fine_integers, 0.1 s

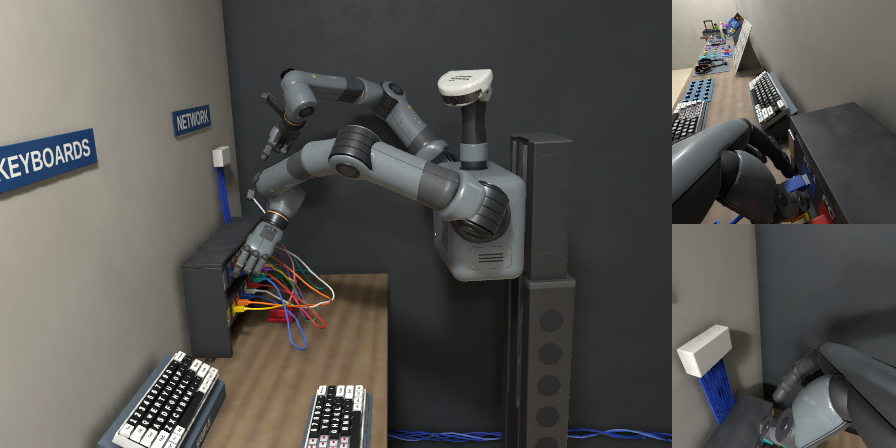R 572 -261 448, 54 -5 -84, -10 -99 0, 10, tips 26 28 124, 25 64 124, 6 44 75, -13 40 67. L 634 20 204, 51 -14 -85, -10 -99 10, 10, tips 26 -28 124, 25 -64 124, 6 -43 75, -13 -40 67. Base. Camera 399 1439 674, 0 -97 -25, -100 2 -5
57232,-26095,44849,29828,-1552,8857,967,2555,2778,12406,2505,6397,12444,560,4394,7488,-1311,4033,6690,63358,1989,20396,29071,-1050,8117,954,2558,-2777,12412,2508,-6416,12406,560,-4346,7458,-1311,-4035,6678,0,0,0

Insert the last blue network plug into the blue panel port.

57233,-26072,44859,29825,-1550,8859,957,2565,2797,12404,2517,6432,12424,560,4421,7515,-1296,4063,6696,62570,2097,20179,29376,-1225,8352,981,2571,-2758,12390,2526,-6374,12420,560,-4341,7455,-1301,-4037,6673,5,0,-3
